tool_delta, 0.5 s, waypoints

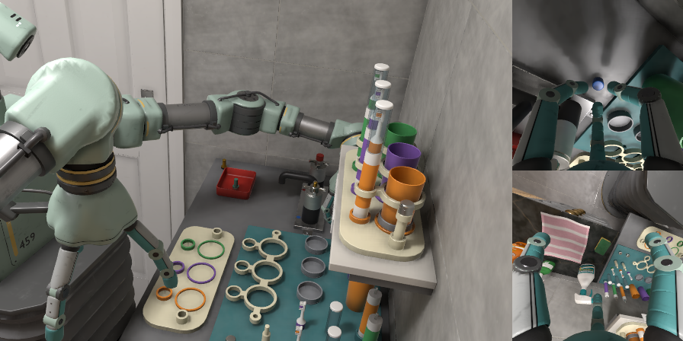R -159 444 434, 0 100 0, 37 0 93, 142, tips 0 -82 147, 71 41 147, -71 41 147. L 279 793 1047, 0 100 0, 77 0 -64, 34, tips 0 25 146, 21 -13 146, -21 -12 146. Base. Camera 841, 3 53 85, 100 -7 0

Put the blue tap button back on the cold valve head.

R500500500500500500500 L499501532500500500490t500495500i495504500m505503500 B500500500
